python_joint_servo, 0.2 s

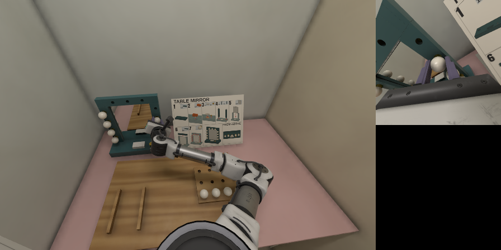R joints 32 67 -95 125 -3 -67 -75, 743 321 203, 85 48 -23, 32 -80 -50, 34. Torso joints 672. Base. Head 15 42. Camera 250 21 670, 72 19 -67, 26 -97 0
arm.servo_j([0.555, 1.170, -1.661, 2.188, -0.055, -1.166, -1.310])
arm.gripper.move(0.034)
torso.move(0.672)
base.move(0.000, 0.000, 0.000)
head.move(0.263, 0.735)

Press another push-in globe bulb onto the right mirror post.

arm.servo_j([0.541, 1.173, -1.653, 2.154, -0.052, -1.144, -1.310])
arm.gripper.move(0.000)
